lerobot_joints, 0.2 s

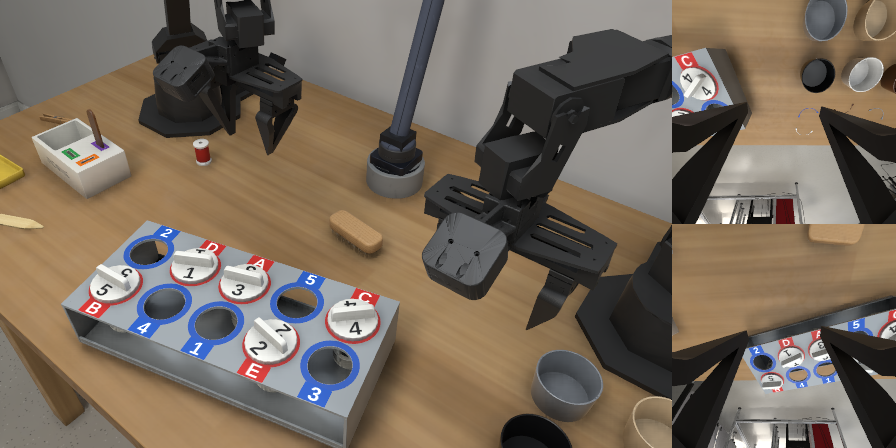R joints 63 26 55 -3 100 62, 285 -51 218, 3 -4 -100, 0 100 -4, 66. L joints 29 -8 100 -2 88 27, 343 323 219, 3 3 -100, 3 100 3, 66. Camera 707 420 623, -59 -46 -66, -62 79 0
{"right_j1.pos": 62.9, "right_j2.pos": 25.6, "right_j3.pos": 55.1, "right_j4.pos": -2.8, "right_j5.pos": 100.4, "right_j6.pos": 62.1, "right_grip.pos": 100, "left_j1.pos": 29.0, "left_j2.pos": -8.0, "left_j3.pos": 100.0, "left_j4.pos": -2.4, "left_j5.pos": 87.5, "left_j6.pos": 27.4, "left_grip.pos": 100}

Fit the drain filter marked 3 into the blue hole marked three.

{"right_j1.pos": 62.9, "right_j2.pos": 25.6, "right_j3.pos": 55.1, "right_j4.pos": -2.8, "right_j5.pos": 100.4, "right_j6.pos": 62.1, "right_grip.pos": 100, "left_j1.pos": 29.0, "left_j2.pos": -8.0, "left_j3.pos": 100.0, "left_j4.pos": -2.4, "left_j5.pos": 87.5, "left_j6.pos": 27.4, "left_grip.pos": 97}
